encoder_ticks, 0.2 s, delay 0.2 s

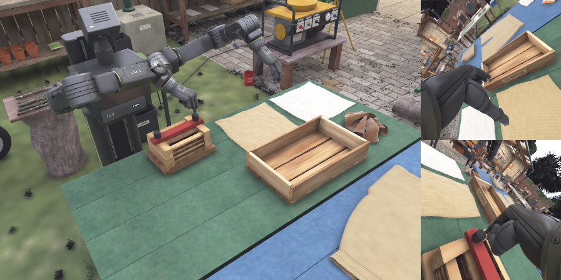R joints 118 1 -94 114 65 -69 90, 374 179 171, 16 11 -98, 80 56 20, 0, tips 18 37 68, 14 44 106, 5 37 62, -9 33 55, -19 33 50. L joints 156 79 -129 100 -93 81 -151, 478 455 250, 0 -1 -100, -98 -21 0, 81, tips 13 10 103, 18 -89 104, 3 -90 105, -11 -90 102, -24 -88 86. Torso joints 580. Base. Camera 1329 -387 858, -67 44 -60, 59 80 -6
3395,2059,980,3347,2782,1263,3074,0,18,37,68,14,44,106,5,37,62,-9,33,55,-19,33,50,3818,2951,580,3181,987,2972,331,81,13,10,103,18,-89,104,3,-90,105,-11,-90,102,-24,-88,86,580,0,0,2048

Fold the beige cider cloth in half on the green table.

3446,2050,990,3252,2932,1272,2980,0,18,37,68,15,40,105,5,37,62,-9,33,56,-19,33,50,3818,2951,580,3181,987,2972,331,81,13,10,103,18,-89,104,3,-90,105,-11,-90,102,-24,-88,86,580,0,0,2048
